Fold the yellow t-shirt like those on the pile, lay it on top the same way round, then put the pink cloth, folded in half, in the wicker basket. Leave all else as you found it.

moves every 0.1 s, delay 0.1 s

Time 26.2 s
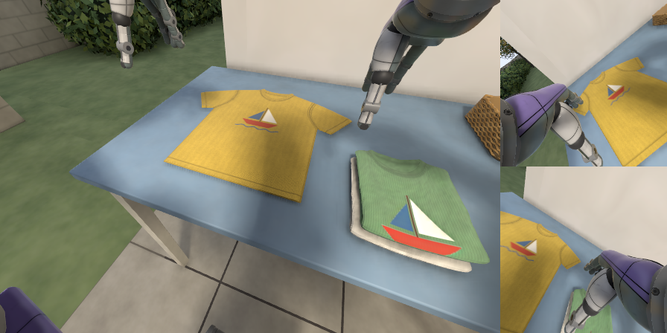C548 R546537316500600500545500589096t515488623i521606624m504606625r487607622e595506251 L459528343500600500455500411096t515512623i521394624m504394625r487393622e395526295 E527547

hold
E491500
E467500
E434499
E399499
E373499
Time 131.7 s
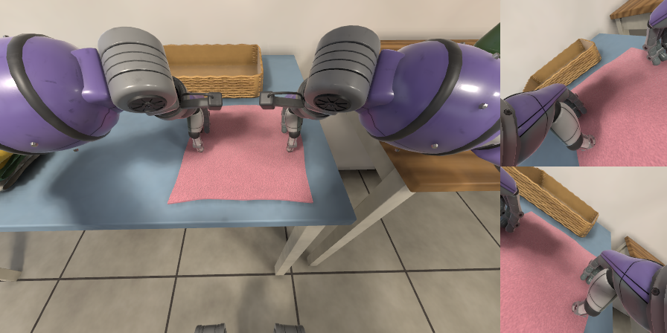C552 R523577330500600500501500600046t515517624i521577625m504577625r488577622e594543284 L473577330500600500500500400046t515484624i521423625m504423625r488423621e401538280 E500552

hold
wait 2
R500501500 L500501500
R500502500 L500503500
R500503500 L500504500
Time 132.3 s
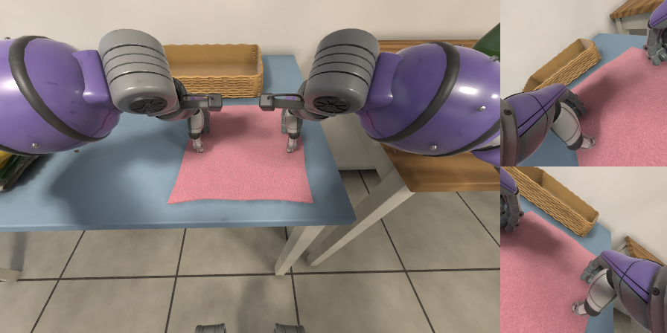C552 R523577330500600500501500600046t515517624i521577625m504577625r488577622e594543284 L473577330500600500500500400046t515484624i521423625m504423625r488423621e401538280 E500552

R500504500 L500503500
R500504500 L500503500
R500504500 L500504500
R500504500 L500504500
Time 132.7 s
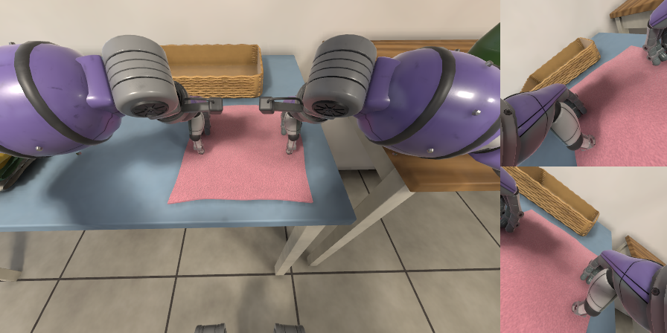C552 R523578330500600500501500600046t515517624i521577625m504577625r488577622e595544284 L473579330500600500500500400045t515484624i521423625m504423625r488423621e401539280 E500552

R500504500500500499500 Lm500500501
hold
Ri500499500
hold
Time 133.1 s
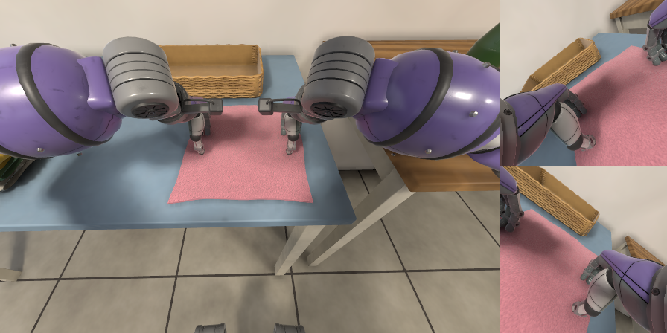C552 R523578330500600500501500600046t515516624i521577625m504577625r488577622e594544284 L473579330500600501500501400045t515484624i521423625m504424625r488423621e401539280 E500552

Rt501501500
Lt499499500
hold
Rt500503500i500497500m500497500r500497500 Lt500497500i500503500m500502500r500502500
Rt500505500i500495500m500495500r500495500 Lt500495500i500505500m500505500r500505500
R500503500i500495500r500495500
Rt500505500i500495500m500495500r500495500 Lt500495500i500505500m500505500r500505500
Rt500505500i500494500m500495500r500495500 Lt500496500i500505500m500505500r500504500
Rt500505500i500494500m500495500r500495500 Lt500496500i500505500r500504500
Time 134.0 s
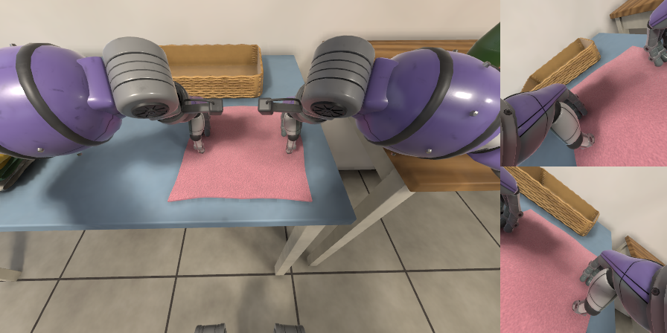C552 R523578330500600500501500600037t515519625i521572626m504571625r488571622e594544284 L473579330500600501500501400036t515480624i521428625m504429625r488429621e401539280 E500552

Rt500505500i500494500m500495500r500495500 Lt500496500i500505500m500504500r500504500
Rt500506500i500494500m500495500r500495500 Lt500495500i500505500m500504500r500504500
Rt500506500i500494500m500495500r500495500 Lt500495500i500506500m500504500r500504500
Rt500507500i500494500m500495500r500495500 Lt500494500i500506500m500504500r500504500
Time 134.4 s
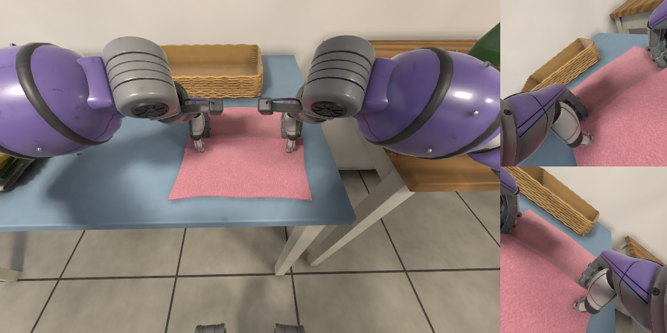C552 R523578330500600500501500600029t515522625i521566626m504566625r488565622e594544284 L473579330500600501500501400029t515477625i521433626m504433625r488433621e401539280 E500552

Rt500507499i500493499m500495500r500495500 Lt500494500i500506500m500504501r500504500
Rt500508499i500493499m500495500r500495500 Lt500494500i500507500m500504501r500504500
R500503500500500500500t500507499i500494499m500495500r500495500 Lt500493500i500507500m500505500r500504500
Ri500495500m500495500r500495500 Lt500493499i500507499m500506499r500504500
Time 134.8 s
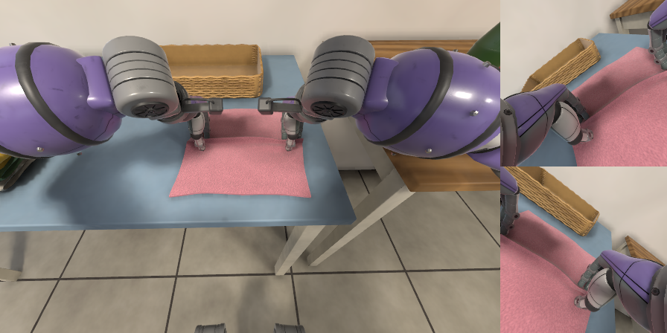C552 R523578330500600500501500600014t515529625i521557625m504559625r488558622e594544284 L473578330500600501500501400019t515472625i521440626m504438626r488439621e401539280 E500552

Rt501505500i500496500m500495500r500495500 Lt500493499i500508499m500506499r500504500
R501503501t500505500i500495500m500495500r500494500 Lt500497499i500503499m500505500r500504500
Rt500506500i500495500m500495500r500494500 L499503500m500504500r500505500
Rt500507500i500495500m500495500r500494500 Lm500504500r500505500
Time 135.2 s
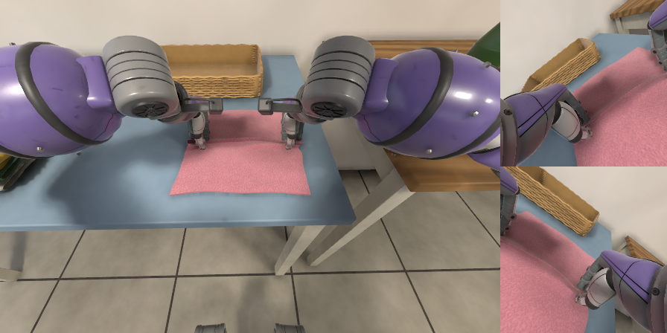C552 R523578330500600500501500600007t515532625i521553626m504554626r488553622e594544284 L473578330500600501500501400010t515470625i521445626m504444625r488443621e401539280 E500552

R500504500t500508499i500494498m500494499 Lm500505500r500505500
Rt501510497i500494498m500497498 Lm500504501r500505500
R500504500t502524491i498487495m500493496 Lm500504501r500505500
Rt504536484i497480491m501490494 Lr500504500
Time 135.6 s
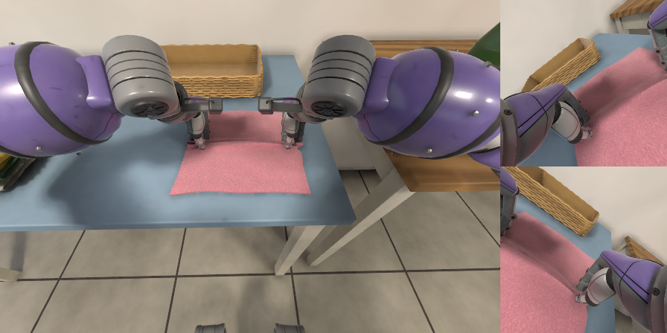C552 R523578330500600501501499600002t515534626i522551626m504551626r488547622e594544284 L473578330500600501500501400008t516470625i521445625m504448625r488449622e401539280 E500552

R501503500t505538481i497478489m501489494 Lt501484496i499507498m500503498r500502500
Lt502471489i499514494m500506495
Rt505538481 Lt504462483i499520491m501510494
Rt504538481m502490495
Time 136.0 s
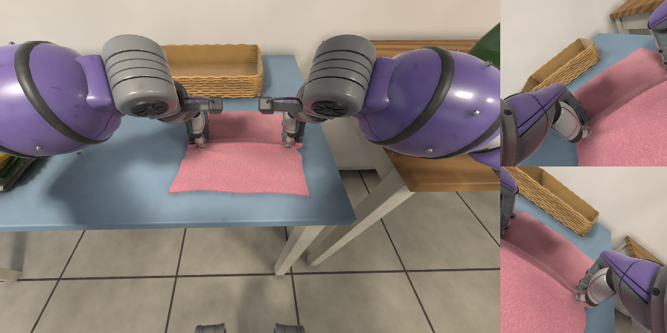C552 R523578330500600501501499600000t515535625i522549625m503548624r488547622e594544284 L473578330500600501500501400001t516464623i521446625m503449625r488453622e401539280 E500552

Lt503469485i499519491
Rt504539481i496478489 Lt503469485i501520491
R500504500 Li501521491m500512494
Lt502468484
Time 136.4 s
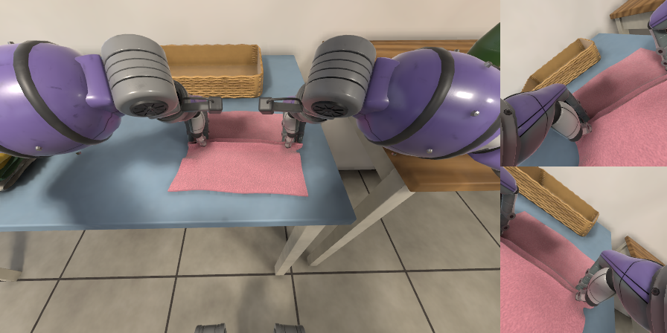C552 R523578330500600501501499600000t516536625i522549625m502547624r488547622e594544284 L473578330500600501500501400000t518463623i521446625m505449626r488453622e401539280 E500552

L500503499i498521490m500513494
L499504499499500501500
L499504500i499522490
R500503499 Lt502467484
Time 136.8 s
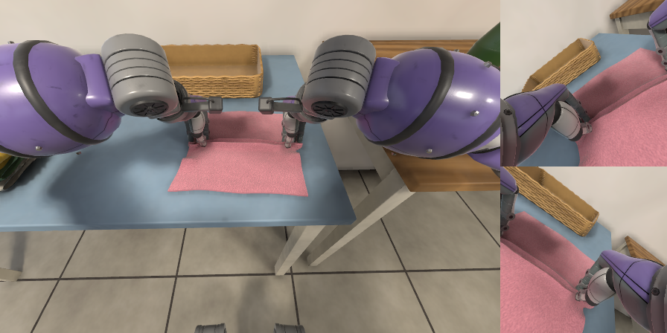C552 R523578330500600501501499600000t516536625i522549625m502547624r488547622e594544284 L473578330500600501500501400000t518463624i522446626m504450626r488453622e401539280 E500552

hold
L500503499m502512494
Lt501466483
Li497522490
R500504500 Lt501465483
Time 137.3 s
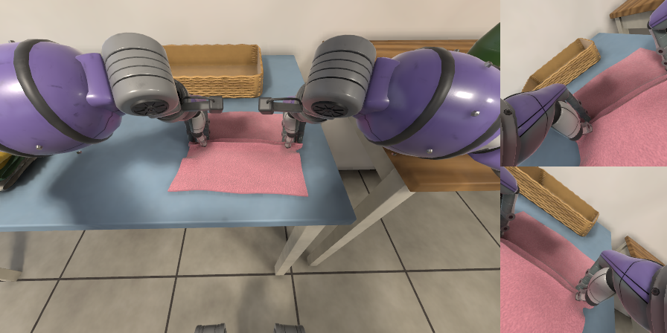C552 R523578330500600501501499600000t516536625i522549625m502547624r488547622e594544284 L473578330500600500500500400000t518463624i521447626m502453625r488453622e401539280 E500552

Li497523489
L499504500
Li498524489m503511494
hold
R500503500 L499504500
R500499500 L499500500t502465482
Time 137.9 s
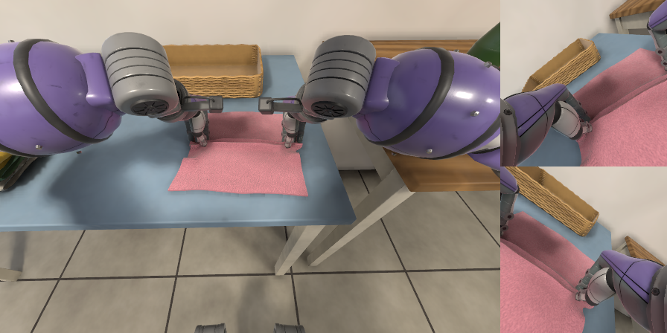C552 R523578330500600501501499600000t516536625i522549625m502547624r488547622e594544284 L473578330500600500500500400000t518462624i521447626m504452626r488453622e401539280 E500552

R500495500 L500496500
R500490500 L500491500
R500485500 L500487500
R500482500 L500483500m501512493
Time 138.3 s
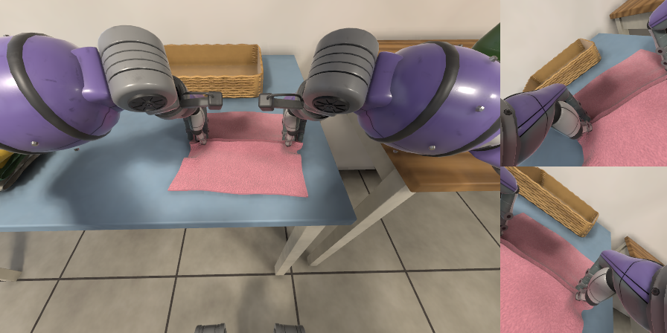C552 R523576330500600500501500600000t516536625i522549625m502547624r488547622e594543284 L473576330500600500500500400000t519461624i521446627m504452626r488453622e402538280 E500552

R500481500 L500481500
R500480500 L500480500
R500478500 L500479500t501467483i497525488
R500478500 L500478500t502476486m500502498
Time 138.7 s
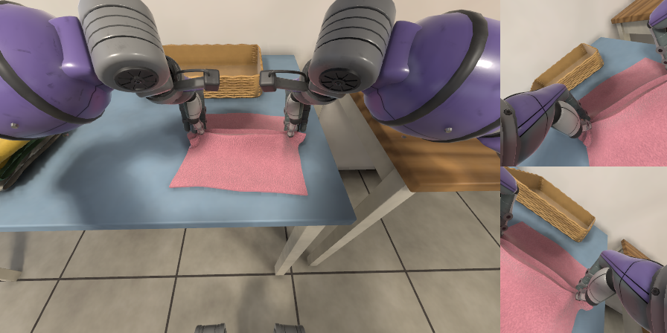C552 R523568330500600500501500600000t516536625i522549625m502547624r488547622e593540286 L473568330500600500500500400000t517452621i521447626m505461621r488453622e402535281 E500552

R500477500 L500477500
R500477500e498485503 L500477500t503477487e501486502
R500484500 L500485500i496523489m500497500r500496500
hold
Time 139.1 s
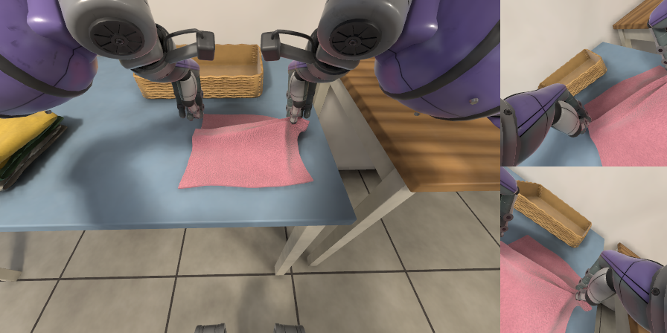C552 R523559330500600500501500600000t516536625i522549625m502547624r488547622e592535287 L473559330500600500500500400000t517452621i523447626m505461620r488453622e403530282 E500552

L500500501r500497500
Lt503478488
Lt501486492i497517492m499496503
Lt500495496i498512495m499494504
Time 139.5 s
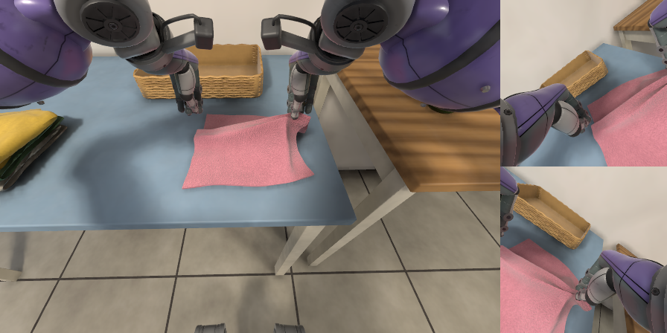C552 R523558330500600500501500600000t516536625i522549625m502547624r488547622e592533287 L473558330500600500500500400000t516451621i522447627m505460619r488449622e403529282 E500552

R500500500 Lt499501499i500509497m499492505
L501500501t499507500i501504499m498489505r500495501
L503501502500501499500t498520503i502485503m498478507r499485501
L505501503500502499500t497531503i501476502m498472505r500475500
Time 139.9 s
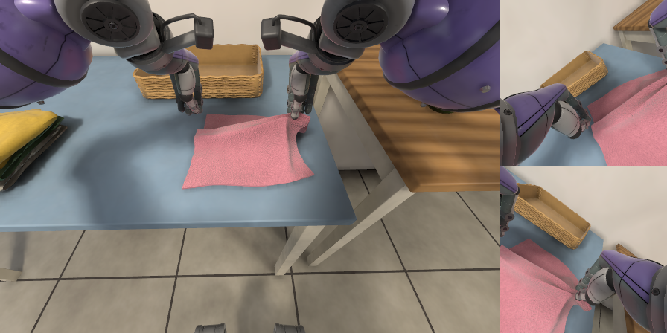C552 R523558330500600500501500600000t516536625i522549625m502547624r488547622e592534287 L473558330500600500500500400000t516454620i522446626m504457621r488448622e403529282 E500552

L506502504500502498500t498528502i500477500m500477502
L507503504500503498500i499485498m501487499
L507504505500503498500t501506500m501490499r500495499
L507504505500503498500i499499499
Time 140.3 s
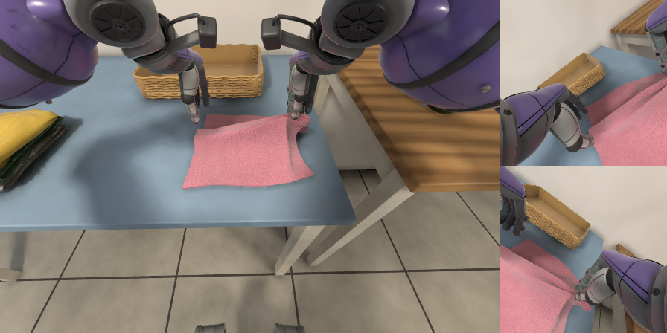C552 R523558330500600500501500600000t516536625i522549625m502547624r488547622e592534287 L475558331502600500497500400044t514484623i522422627m503428626r487424622e404530283 E500552

L508505505500503498500t501499501i499502499m500496500
L507506504500503498500r500499500
L507507504500503497500
L507508504500504497500i500501499
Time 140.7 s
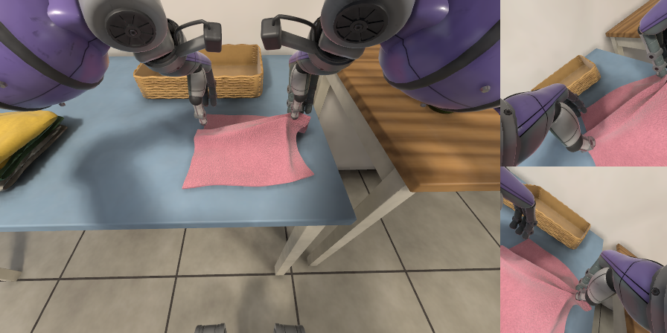C552 R523558330500600500501500600000t516536625i522549625m502547624r488547622e592534287 L478560333504600499492500400049t515485624i521422626m504422625r487422621e405531284 E500552

L506509504500504497500
L505509503500504497500
L504510502500503497500
L504510501500502498500
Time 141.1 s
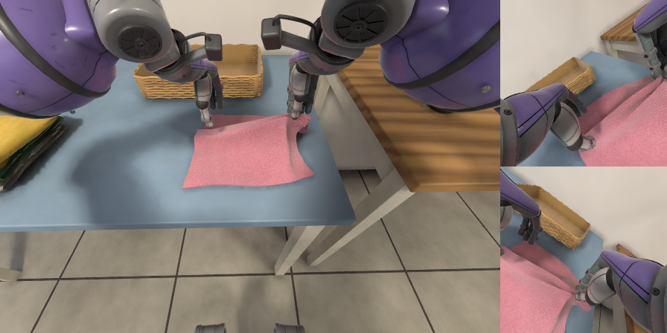C552 R523558330500600500501500600000t516536625i522549625m502547624r488547622e592534287 L481564335509600499487500401048t515485624i521423625m504422625r487421621e405534284 E500552

L503511500
L504512500
L503513500
L502512500
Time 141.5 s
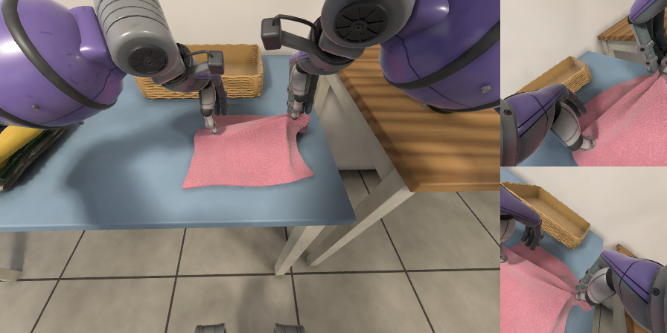C552 R523558330500600500501500600000t516536625i522549625m502547624r488547622e592534287 L483568335510599499485500401048t515485624i521423625m504422625r487421621e405537283 E500552

L502512500
L502512499
L501512500500501500500
L501511500e499502499
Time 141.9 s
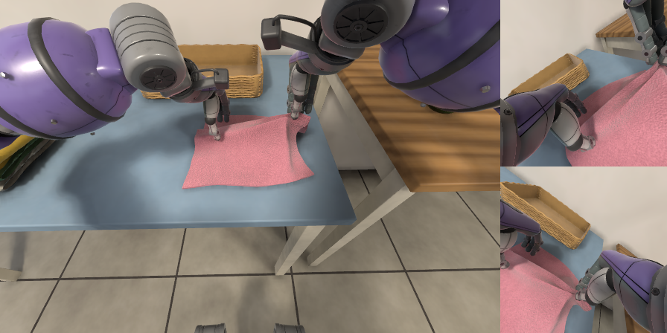C552 R523558330500600500501500600000t516536625i522549625m502547624r488547622e592534287 L484574335510599499485500401048t515485624i521423625m504422625r487421621e406540283 E500552

L500509500
hold
L500502500
hold
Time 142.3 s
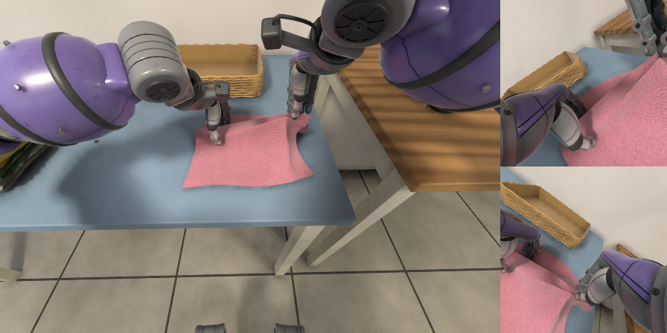C552 R523558330500600500501500600000t516536625i522549625m502547624r488547622e592533287 L484577335510599498484500401048t515485624i521423625m504422625r487421621e405541283 E500552

hold
L500500499t500498500i500501500m500502500r500501500
L500500498t500495500i500505500m500505500r500505500
L499501498
L499501498t500496500i500505500m500505500r500505500
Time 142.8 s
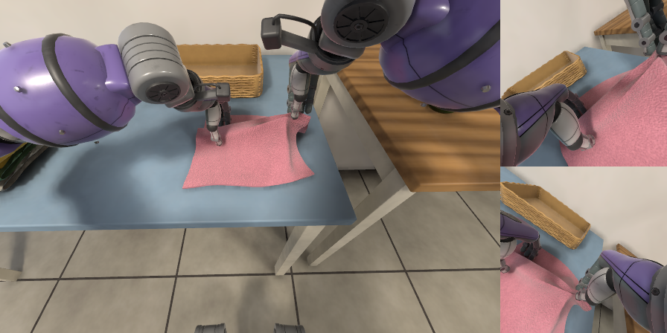C552 R523557330500600500501500600000t516536625i522549625m502547624r488547622e592533287 L484577335510599498484500401042t515482624i521426625m504425625r487424621e405541283 E500552

L500501497t500496500i500504500m500505500r500505500
L500500497i500504500m500505500
Lt500496500i500504500m500505500r500504500
L499500498t500496500i500504500m500505500r500504500
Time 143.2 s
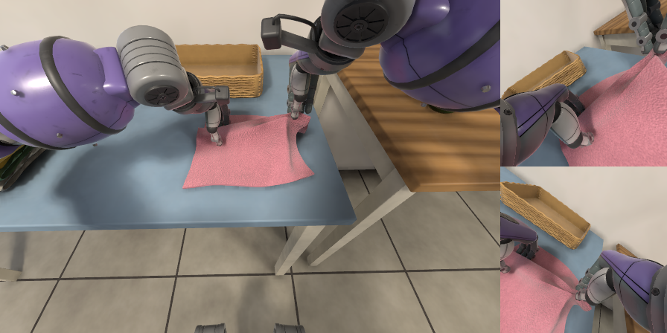C552 R523557330500600500501500600000t516536625i522549625m502547624r488547622e592533287 L484577334510599499484500401032t515478624i521431625m504431625r487430621e405541282 E500552

Lt500496500i500504500m500505500r500504500
L500500497t500496500i500505500m500505500r500504500
Lt500496500i500505500m500505500r500504500
L500500498t500496500i500505500m500505500r500504500
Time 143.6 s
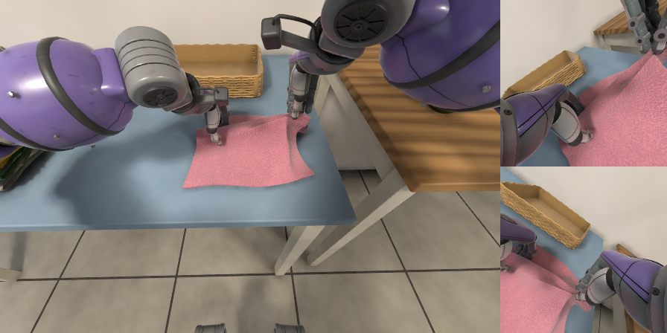C552 R523557330500600500501500600000t516536625i522549625m502547624r488547622e592533287 L483577333510599499484500401021t515473624i521436625m504438625r487435621e404541282 E500552

L499500498t500496500i500505500m500505500r500504500
L499500497t500496500i500505500m500505500r500504500
L500500497t500496500i500505500m500505500r500504500
L500500498t500496500i500505500m500505500r500504500
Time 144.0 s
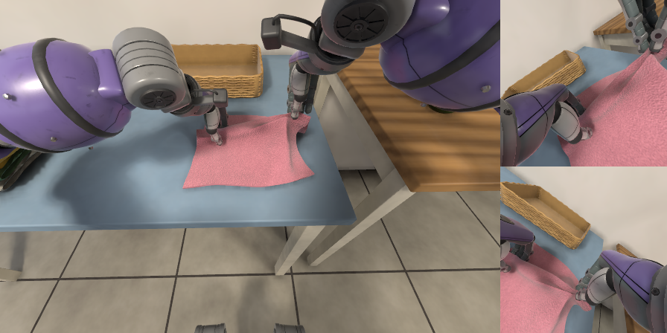C552 R523557330500600500501500600000t516536625i522549625m502547624r488547622e592533287 L483577332510599499484500401011t515469624i521442625m504444625r487440621e404541282 E500552

L500500499t500495500i500505500m500506500r500504500
Lt500495500i500506500m500506500r500505500
Lt500494500i500506500m500506500r500505500
Lt500493499i500507498r500505500
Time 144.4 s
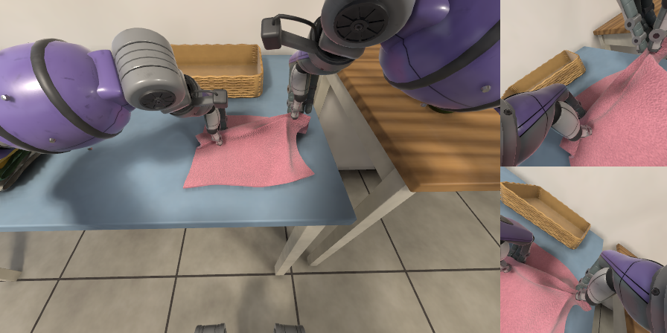C552 R523557330500600500501500600000t516536625i522549625m502547624r488547622e592533287 L483577331510599499484500401004t515467625i522448626m503449627r487446621e404541281 E500552

Lt500492498i499506498m501504498r500507500
Lt501483495i498510497m501507497
Lt502476491i498514494m501509495
Lt502474490i498515494m501509495
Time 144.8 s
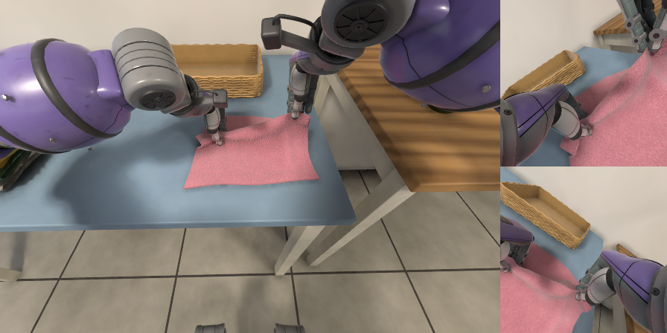C552 R523557330500600500501500600000t516536625i522549625m502547624r488547622e592533287 L483577331510599498484500401002t515467626i521450626m503450627r487452622e404541281 E500552

hold
hold
hold
hold
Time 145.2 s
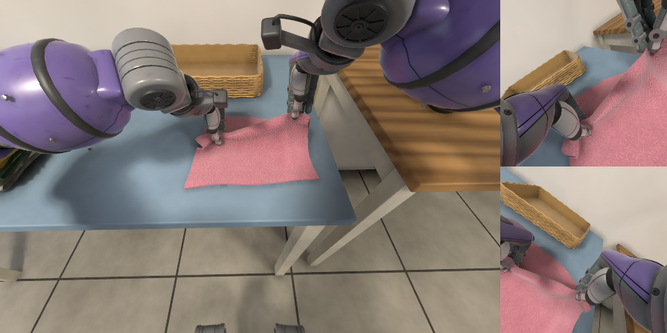C552 R523558330500600500501500600000t516536625i522549625m502547624r488547622e592533287 L483577331510599498484500401001t514467625i517451625m503451626r487453621e404541281 E500552

hold
L499497500500499500500
L498494500
L498491499500499500500
L498491499
L498490499500499500500
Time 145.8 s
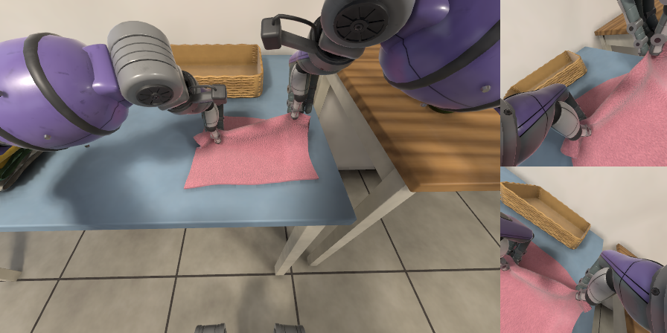C552 R523557330500600500501500600000t516536625i522549625m502547624r488547622e592533287 L483575331510599499486500401001t514467625i517451625m503451626r487453621e404540282 E500552

L498490500
L498489500500499500500
R500499500 L497489500500498500500
L498488499
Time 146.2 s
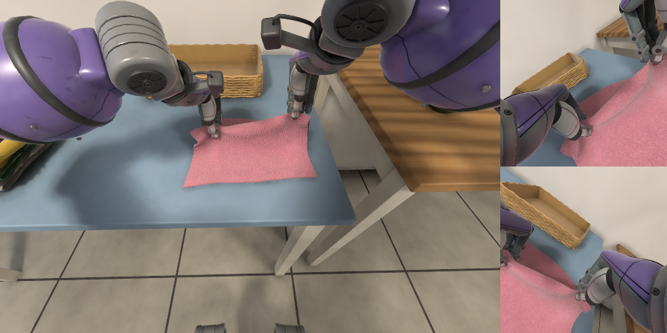C552 R523557330500600500501500600000t516536625i522549625m502547624r488547622e592533287 L482570331510599499487500401001t514467625i517451625m503451626r487453621e403538282 E500552

R500499500500499501500 L498487499500499500500
R500499500 L498487499500499501500
R500498500500499501500 L498486499
R500497500500499501500 L498486499500499501500e500489501
